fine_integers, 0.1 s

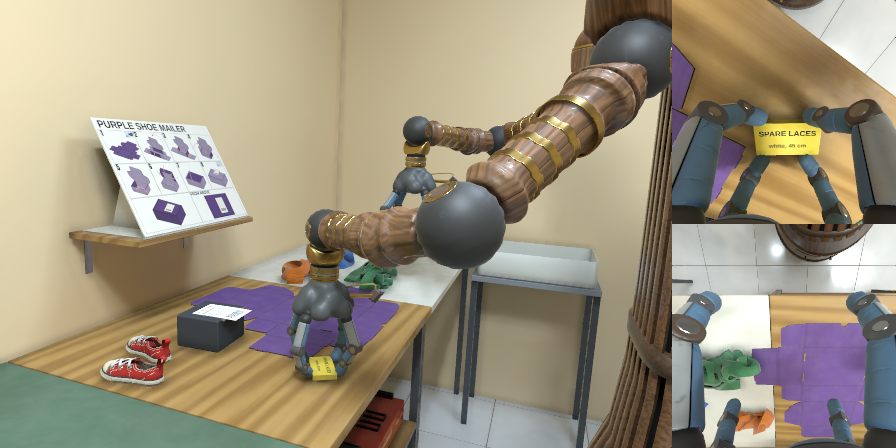R 541 -224 237, 0 0 -100, 71 71 0, 195, tips 0 -110 179, 109 0 179, 0 109 179, -109 0 179. L 595 282 22, 0 0 -100, -97 23 0, 70, tips 0 46 177, 44 2 177, -2 -43 177, -44 -1 177. Base. Camera 206 1184 471, 37 -91 -16, -92 -38 3
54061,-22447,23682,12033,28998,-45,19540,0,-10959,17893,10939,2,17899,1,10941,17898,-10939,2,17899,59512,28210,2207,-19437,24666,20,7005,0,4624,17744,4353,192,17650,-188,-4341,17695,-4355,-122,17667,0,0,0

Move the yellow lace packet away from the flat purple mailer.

54069,-22462,23673,12033,28997,-45,19540,0,-10955,17894,10935,2,17900,1,10935,17900,-10935,3,17900,59460,28227,3980,-19445,24675,5,5516,0,3932,17545,3353,-308,17351,198,-3260,17368,-3455,378,17366,2,-4,1
